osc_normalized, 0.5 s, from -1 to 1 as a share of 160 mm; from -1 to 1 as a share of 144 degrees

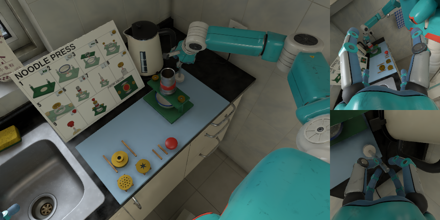R 554 -507 134, 45 -22 -87, 24 -90 35, 25, tips 0 -19 123, 19 0 123, 0 19 123, -19 0 123. L 365 188 341, -22 -97 -14, -93 16 34, 126, tips 0 73 123, 73 0 123, 0 -73 123, -73 0 123. Base. Camera 158 40 771, 37 -41 -83, -76 -65 -1

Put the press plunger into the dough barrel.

[-0.001, 0.003, -0.050, 0.000, 0.000, 0.000, 0.87, 0.000, 0.051, 0.001, -0.044, 0.000, 0.001, 0.000, -0.037, 0.000, 0.045, 0.000, 0.001, 0.000, 0.000, 0.000, 0.000, 0.000, 0.000, -1.00, 0.000, 0.000, 0.000, 0.000, 0.000, 0.000, 0.000, 0.000, 0.000, 0.000, 0.000, 0.000, 0.000, 0.000, 0.000]
